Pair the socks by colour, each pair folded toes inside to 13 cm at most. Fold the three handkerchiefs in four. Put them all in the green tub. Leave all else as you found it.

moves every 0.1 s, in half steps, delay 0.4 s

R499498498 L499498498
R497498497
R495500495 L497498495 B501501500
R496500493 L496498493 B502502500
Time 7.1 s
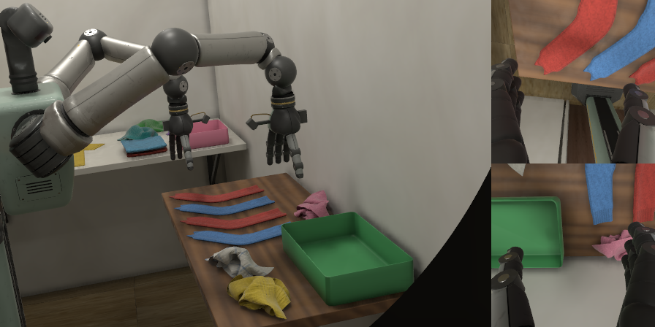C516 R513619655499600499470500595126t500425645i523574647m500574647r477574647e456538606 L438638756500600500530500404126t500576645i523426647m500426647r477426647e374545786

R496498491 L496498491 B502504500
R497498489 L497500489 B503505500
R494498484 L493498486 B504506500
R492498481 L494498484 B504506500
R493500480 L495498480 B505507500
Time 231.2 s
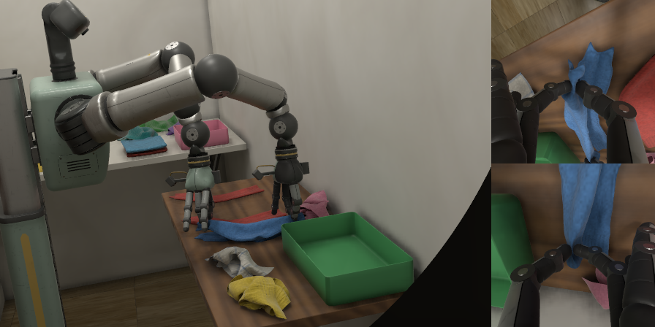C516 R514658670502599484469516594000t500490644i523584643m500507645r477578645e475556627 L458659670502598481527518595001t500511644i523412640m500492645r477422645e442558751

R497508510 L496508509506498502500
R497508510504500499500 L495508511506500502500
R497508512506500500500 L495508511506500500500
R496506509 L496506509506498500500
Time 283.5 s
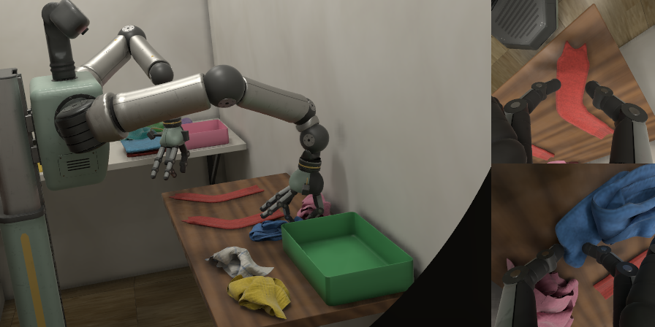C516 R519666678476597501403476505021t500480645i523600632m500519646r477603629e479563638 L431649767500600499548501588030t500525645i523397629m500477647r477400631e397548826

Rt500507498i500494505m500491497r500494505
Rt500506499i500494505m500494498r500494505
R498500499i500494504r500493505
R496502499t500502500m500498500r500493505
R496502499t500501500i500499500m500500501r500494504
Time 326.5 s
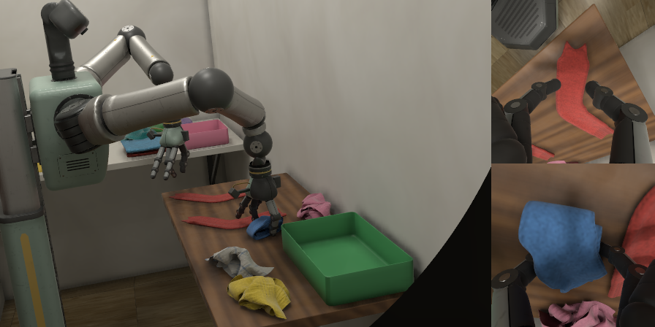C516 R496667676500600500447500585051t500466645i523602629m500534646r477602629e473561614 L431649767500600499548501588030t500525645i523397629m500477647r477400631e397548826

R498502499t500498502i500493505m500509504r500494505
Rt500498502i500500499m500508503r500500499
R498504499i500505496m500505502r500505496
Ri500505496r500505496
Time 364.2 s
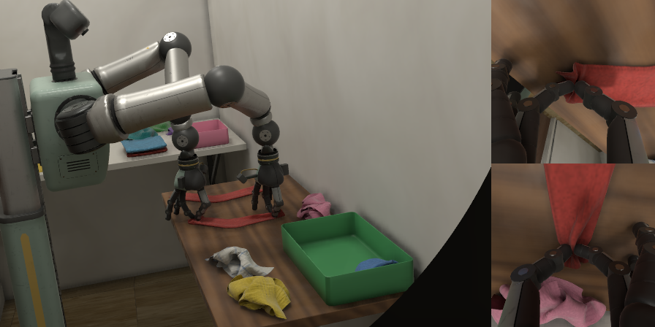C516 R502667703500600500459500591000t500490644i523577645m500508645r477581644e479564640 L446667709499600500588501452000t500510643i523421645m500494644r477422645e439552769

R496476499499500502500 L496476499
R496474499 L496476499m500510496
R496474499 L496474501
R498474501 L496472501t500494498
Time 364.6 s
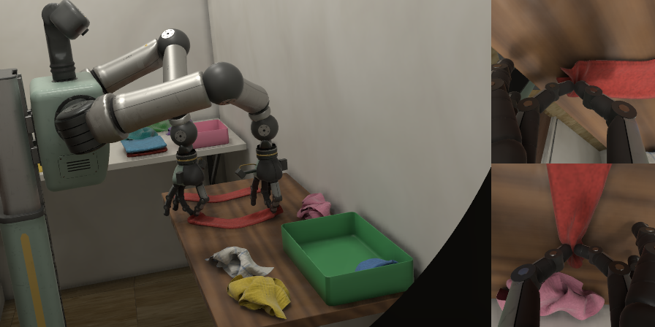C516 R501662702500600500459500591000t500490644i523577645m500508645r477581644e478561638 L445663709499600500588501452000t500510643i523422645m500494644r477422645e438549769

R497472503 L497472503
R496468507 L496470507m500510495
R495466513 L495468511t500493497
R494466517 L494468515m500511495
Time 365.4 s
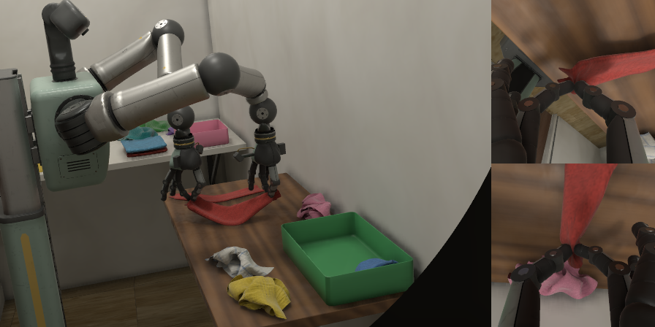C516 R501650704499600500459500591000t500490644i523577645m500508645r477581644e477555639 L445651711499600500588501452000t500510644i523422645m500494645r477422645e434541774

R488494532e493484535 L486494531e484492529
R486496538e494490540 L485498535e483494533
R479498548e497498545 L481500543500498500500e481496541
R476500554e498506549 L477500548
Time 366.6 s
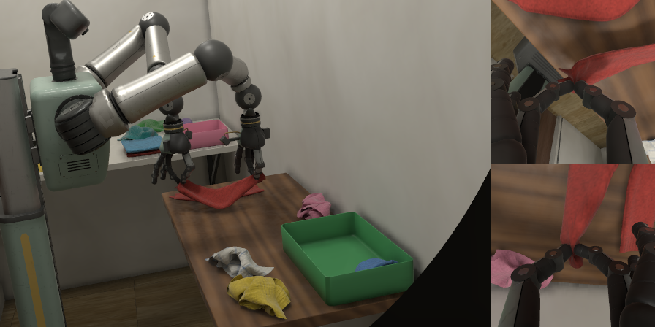C516 R489646735499600500458500591000t500490644i523577645m500508645r477581644e472551665 L434647738499600500589500454000t500510644i523422645m500494645r477422645e419538799

R491502533 L490504530e476502529
R494504530 L496506530e481508526
R499508527 L501510527e488512524
R502512525 L502512525e490514522
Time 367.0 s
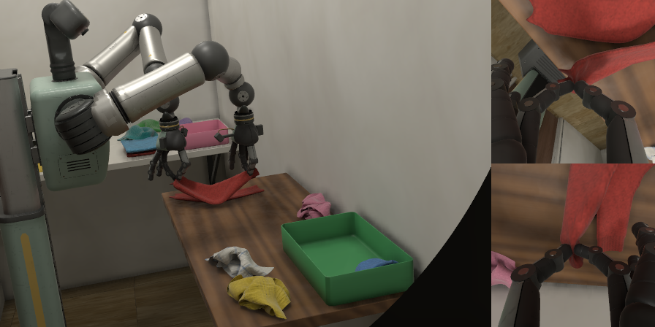C516 R486646743500600500457500590000t500490644i523577645m500508645r477581644e470553674 L431647747499600500589501455000t500510644i523422645m500494645r477422645e413538808

R504516524 L502514523e491514520
R503516521 L502514523e491516518
R501514521 L503516521e494516517
R501514521 L501516521e492514516
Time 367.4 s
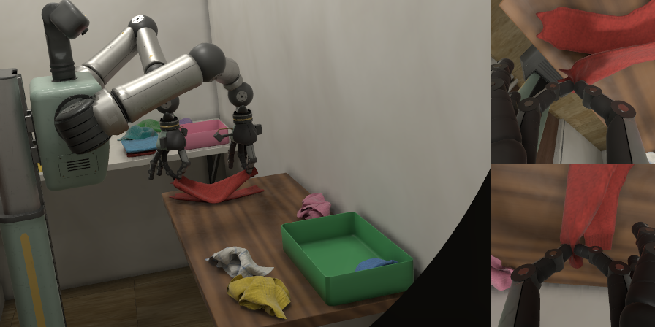C516 R486648750499600500457499590000t500490644i523577645m500508645r477581644e467555681 L431649753499600500589501455000t500510644i523422645m500494645r477422645e409540813

R501516521 L501516521e492514516
R501518521 L501518521e491514518
R499520518 L501520519
R498520516 L500520516501500498500
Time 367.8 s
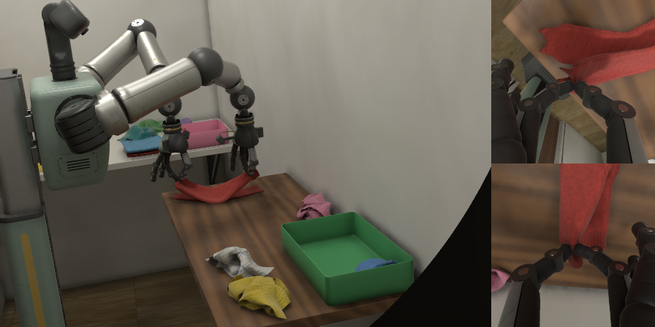C516 R487652755499600500457499590000t500490644i523577645m500508645r477581644e465558687 L431653758499600500589501454000t500510644i523422645m500494645r477422645e407543817

R499518512 L498520514
R499518512 L499518512e498532516
R499516510 L499516510e500536515
R498516508 L500516508e498530514
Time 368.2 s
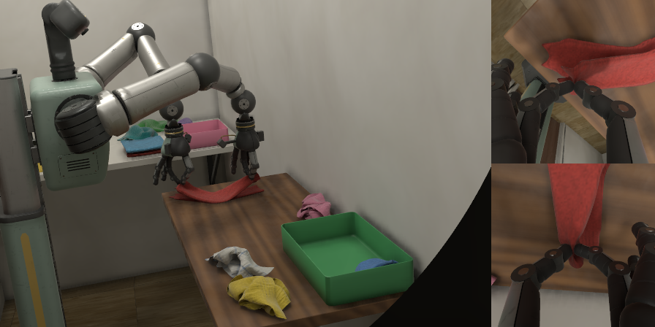C516 R487656760499600500457500590000t500490644i523577645m500508645r477581644e463562692 L432657763499600500589501455000t500510644i523422645m500494645r477422645e406547820

R499514504 L498516506
R499514502 L499514504
R499512502 L499512502
R498512501 L499512502
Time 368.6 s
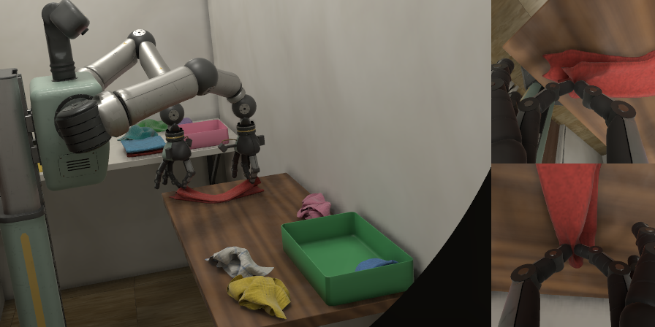C516 R487660763499600500457499590000t500490644i523577645m500508645r477581644e461566696 L432661766500600500589500455000t500510644i523422645m500494645r477422645e405553823

R498510501 L498510501
R498510499 L498508499
L500504500
R499500498
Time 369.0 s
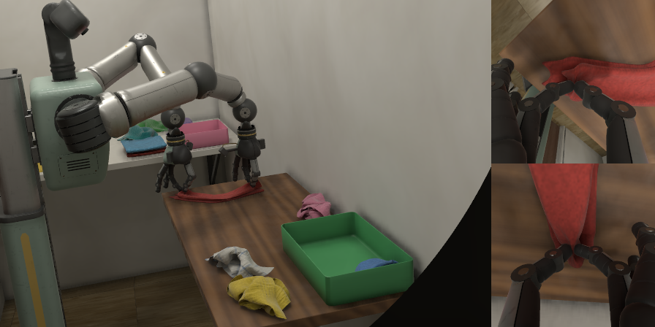C516 R487664764499600500457499590000t500490644i523577645m500508645r477581644e460568697 L432665767500600500589500455000t500510644i523422645m500494645r477422645e405555824

L499498498
hold
hold
hold
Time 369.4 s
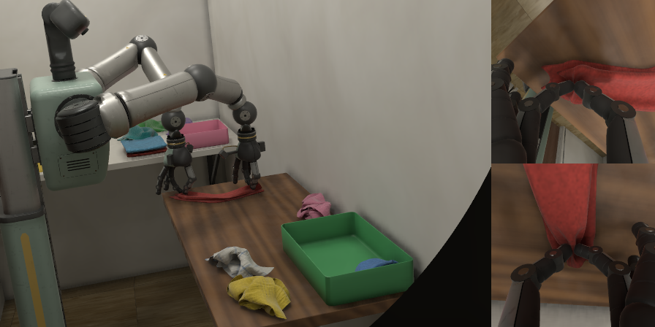C516 R488665764499600500457499590000t500490644i523577645m500508645r477581644e460569698 L432666767500600500589500455000t500510644i523422645m500494645r477422645e405556824

R499498496
R498498493
hold
R499498496
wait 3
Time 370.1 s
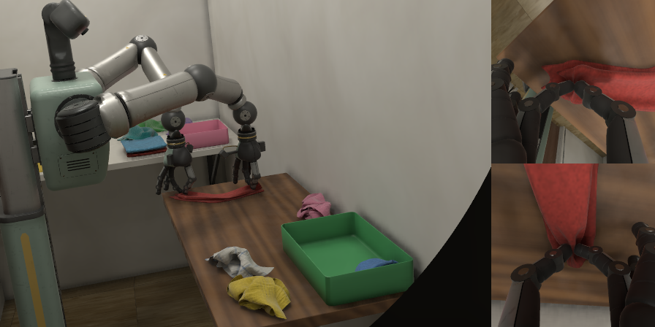C516 R487665764499600500457499590000t500490644i523577645m500508645r477581644e460569697 L432666767500600500589500455000t500510644i523422645m500494645r477422645e405556824

Rt500506498i500503499m500490496r500502499
Rt500502499i500511494m500496498r500510494 L499496498
R499496498t500496501i500518490m500503501r500516489 L501494498
Rt500495501i500516490m500504501 L501494498
R499494498t500491501i500513491m500509501r500512491 L501494496
Rt500496501i500509492m500504501r500508493 L499494496
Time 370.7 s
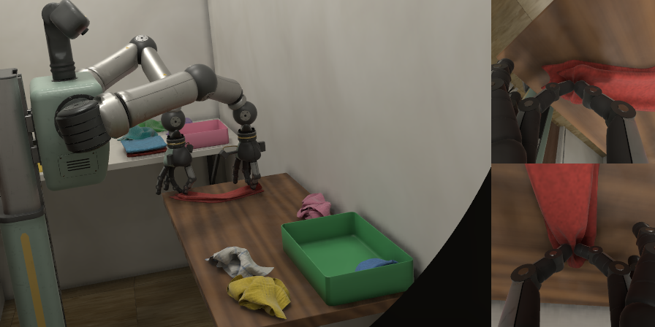C516 R488665764499600500457499590001t500490644i523581643m500508645r477584643e460569697 L432666767500600500589500455000t500510644i523422645m500494645r477422645e405556824

Rt500496500m500505500
R497496495t500495500m500505500 L499496498
Ri500502499
Ri500500501r500501500
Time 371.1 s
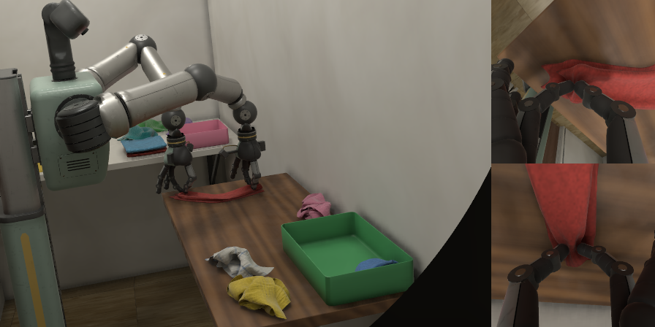C516 R488664764499600500457499590014t500483645i523600631m500515646r477601631e460569698 L432665767500600500589500455000t500510644i523422645m500494645r477422645e405556824

R499498498i500500501r500500501
Rr500500501
R499496498t500499500m500501500 L499496498
R499488496i500501499 L501492498500498500500
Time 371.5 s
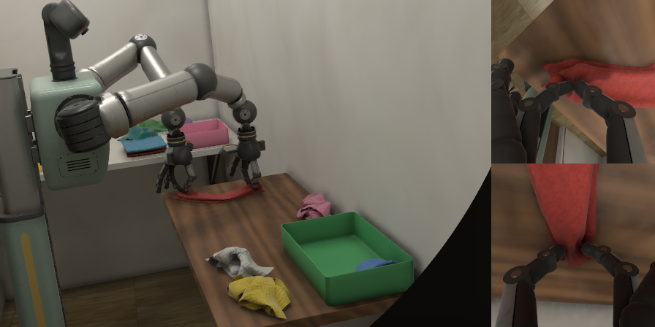C516 R487664764499600500457499590022t500479645i523603629m500519646r477603629e460569697 L432665767500600500589500455000t500510644i523422645m500494645r477422645e405555824

R499478496t500499500i500502498r500501499 L501486496
R497472495 L503482495500496500500
R497470495t500499500m500501500 L503480495
R500470494 L505480495500498500500
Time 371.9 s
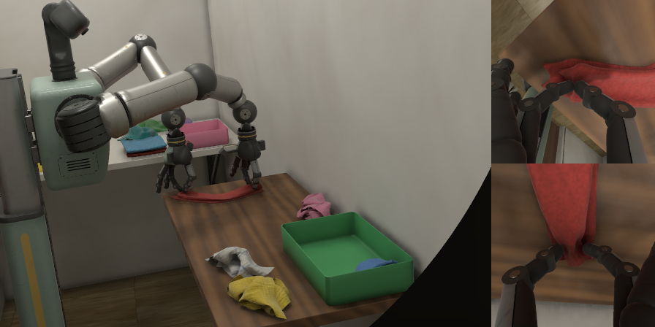C516 R488663764499600500457499590024t500478645i523601631m500520646r477601630e460568697 L432664767500600500589500455000t500510644i523422645m500494645r477422645e405555824

R500470492t500499500m500501500 L508480494500498500500
R501472490t500499500m500501500 L510480492500496500500
R501474488t500498500m500502500 L510480492502494501500
R503476480t500497500m500503500 L513480491501494502500
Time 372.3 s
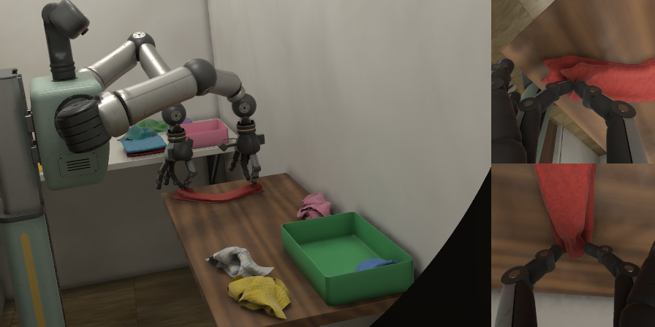C516 R488657763499600500457499590026t500478645i523601631m500521646r477601631e460564696 L433660767500600500590500457000t500510644i523422645m500494645r477422645e404553824

R504478470500502500500t500498500m500501500 L516480488501492504500
R508480454t500496500m500504500 L521480485501488504500
R511480441500502500500t500498500m500502500 L525480484501486504500
R512482429t500495500m500505500 L530480481500486506500
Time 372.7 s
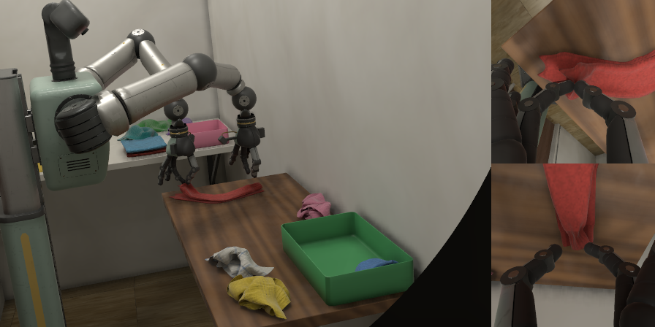C516 R488652761499600500457499590029t500476645i523601631m500523646r477601631e462561693 L436656765499600500592501460000t500510644i523422645m500494645r477422645e405550822

R514484423499504502500t500498500m500501500 L532480479500486506500
R514486421t500496500m500504500 L532484481500486506500e526488470
R511488424500502500500t500499500m500501500 L531486483502486507500
R509492434t500496500m500504500 L532490488502484509500
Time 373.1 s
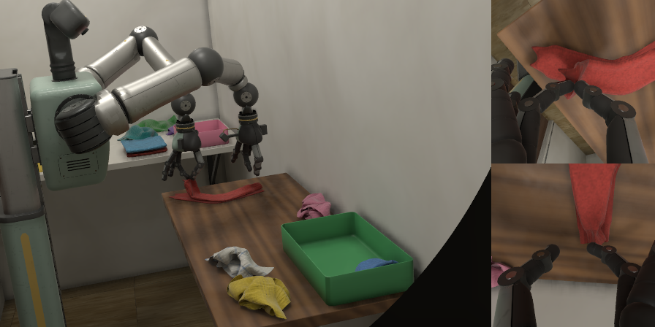C516 R491648750500600500458499591036t500473645i523601631m500526646r477601631e468556681 L441652762495600500595505469000t500510644i523422645m500494645r477422645e409548818

R508496444498502499500t500499500m500501500e510490455 L531496492500484508500
R507498450t500495500m500504500e508492463 L532502496500486508500
R506498454499502502500t500498500m500501500e508496463 L532506498502486509500
R505498456t500495500m500504500 L532510498501486511500
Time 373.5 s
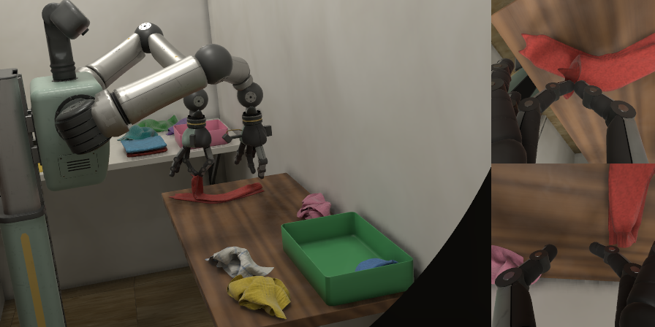C516 R494646734500600501460499592041t500470645i523601631m500529647r477601631e473554665 L449649759489599501597511480000t500510644i523422645m500494645r477422645e415546811

R505500456500502500500t500499500m500501500 L530512497501486511500
R505500458t500496500m500504500 L529510499500486508500
R504498460t500499500m500502500 L527512501500486508500
R503498464t500495500m500505500 L524514502502486509500
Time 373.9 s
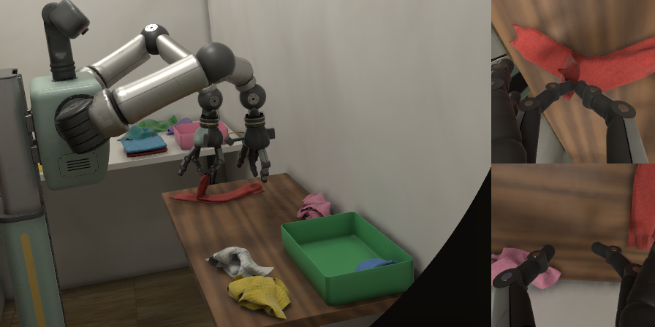C516 R495646724499600500461499592047t500467645i523601631m500532647r477601631e475552656 L456651759482598500598518491000t500510644i523422645m500494645r477422645e421548806

R502498468500502500500t500498500m500501500 L522514502502488509500
R502498469t500496500m500504500 L520514501500492506500
R501498471t500498500m500501500 L518516501501494504500
R500498475t500495500m500505500 L514518502500494506500
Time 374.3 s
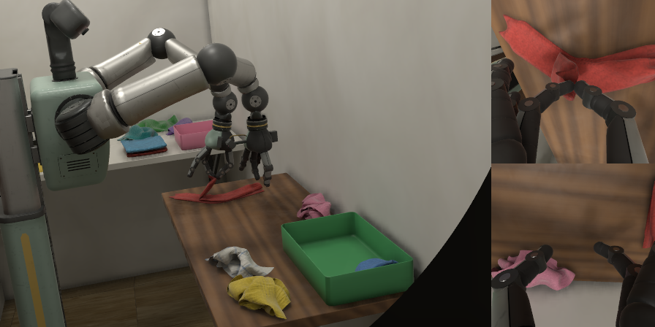C516 R496646716499600500462499592053t500464645i523601631m500535647r477601631e475552648 L462654759475597498597525502000t500510644i523422645m500494645r477422645e426552801

R500498477t500498500m500501500 L514520502500494506500
R499498479500502500500t500496500m500504500 L512520501501494504500
R499498481t500498500m500502500 L510520501501496504500
R498498485t500495500m500505500 L508518502499496504500
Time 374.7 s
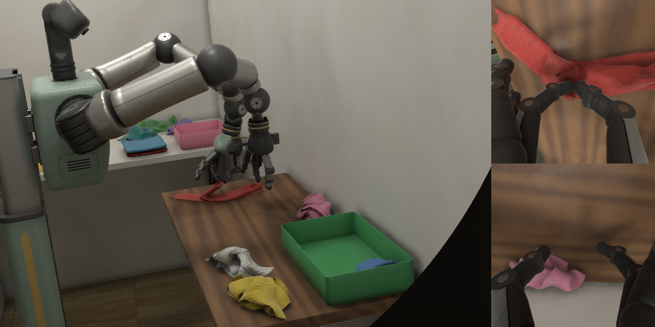C516 R497646710499600501463499593059t500461645i523601631m500538647r477601631e476552642 L466657759470595497595530507000t500510644i523422645m500494645r477422645e430555797

R497498489t500493500m500507500 L506516502499496504500
R498498493t500493500m500507500 L503510503
hold
hold
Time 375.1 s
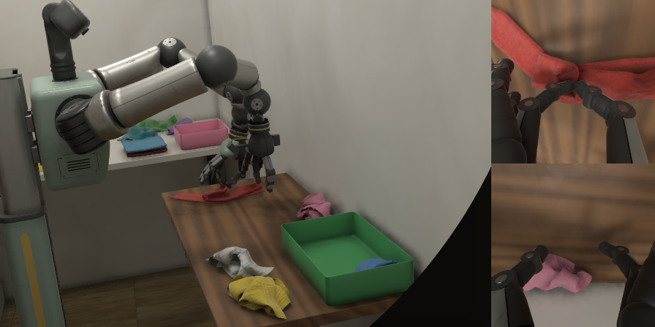C516 R497646706499600501463499593066t500457645i523601631m500541647r477601631e476552638 L469662759466594496593534511000t500510644i523422645m500494645r477422645e434559793

hold
hold
hold
R498500501
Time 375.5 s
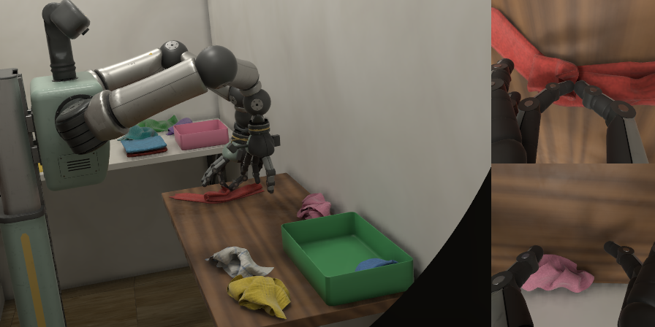C516 R497645705499600501463499593079t500451645i523601631m500548647r477601631e475552637 L470664760466594495593535512000t500510644i523422645m500494645r477422645e434560792

hold
R498498501
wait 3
L501498498t500494498i500498499m500509496r500498499
L502498494t500498499i500488494m500503498r500489494
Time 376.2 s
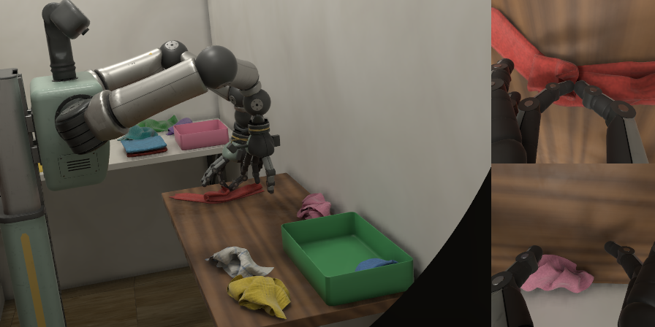C516 R497646705499600501463499593079t500451645i523601631m500548647r477601631e476552638 L470663760466594495593535511000t500510644i523422645m500494645r477422645e434560793

L503498495t500503501i500484491m500496501r500482490
L507496498t500504501i500481487m500494501r500483489
L510496501t500507502i500486489m500491502r500487491
L513494499t500503501m500495501r500491493
L516494500t500504500i500495496m500495500
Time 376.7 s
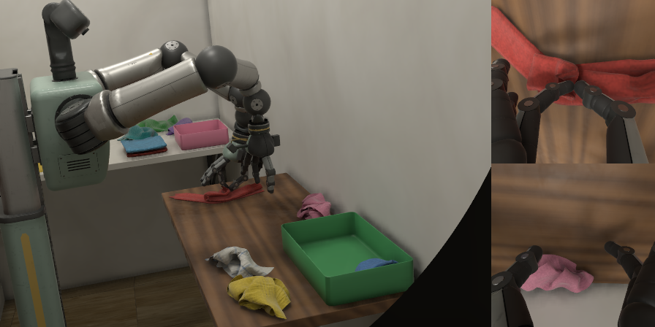C516 R497646705499600501463499593079t500451645i523601631m500548647r477601631e476552638 L471663759466594495593535511000t500510644i523412640m500493645r477412640e435560791

L518494503t500503500
L512496503m500498500
hold
hold
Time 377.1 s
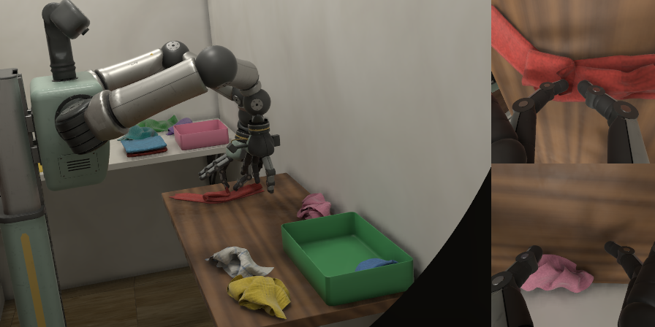C516 R497646705499600501463499593079t500451645i523601631m500548647r477601631e476552638 L474663759466594495593535511012t500515645i523398630m500486646r477398630e436560789

hold
hold
L500492500
L504486501501500498500t500501500m500499500
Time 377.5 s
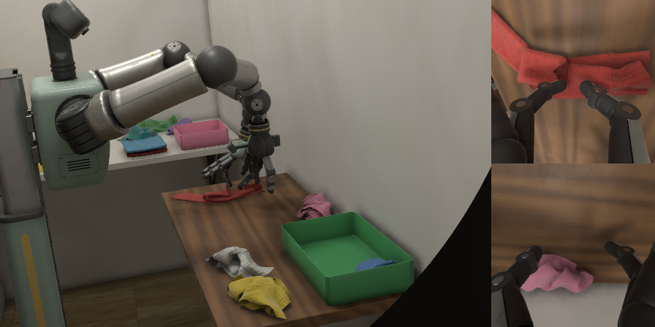C516 R497646705499600501463499593079t500451645i523601631m500548647r477601631e476552638 L476662759466594495593535512016t500518645i523397629m500484646r477398630e437561787

L504482501
L503480503501500498500t500501500
L501478502501500498500
L499476502501500496500t500501500m500499500
L500478500
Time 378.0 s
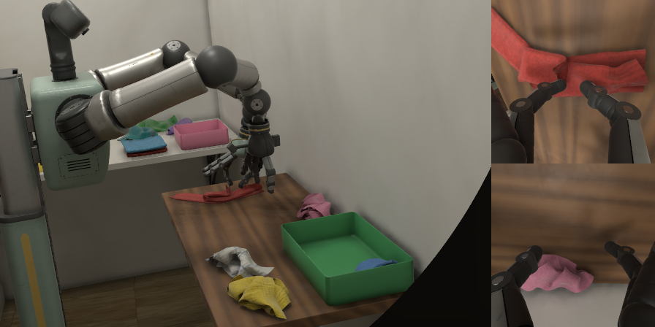C516 R497646705499600501463499593079t500451645i523601631m500548647r477601631e475552638 L477660759466594495593534512017t500518645i523397629m500483646r477398630e437559787

L498480499501500498500
L492482500500506494500
L483482502498512491500
L470482505496516491500
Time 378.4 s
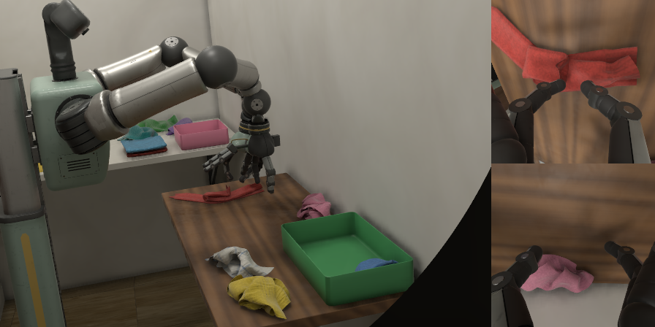C516 R497646705499600501463499593079t500451645i523601631m500548647r477601631e475552638 L477656760468595496594532512019t500519645i523397629m500483646r477398630e435556787

L459484508497518489500
L446486509497518489500
L437486511499518489500e456476551
L433488510499518489500e452478550
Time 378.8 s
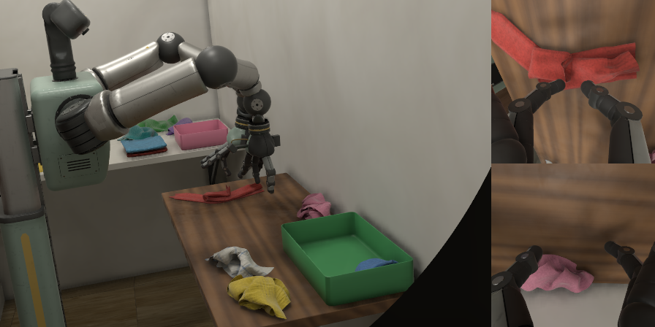C516 R497646705499600501463499593079t500451645i523601631m500548647r477601631e475552638 L474652760473596497596527504019t500519645i523397629m500482646r477398630e431552793

Re498496508 L435490510497518489500e453486548
L440494509496518491500
L446496509498518491500
L451500506500516494500
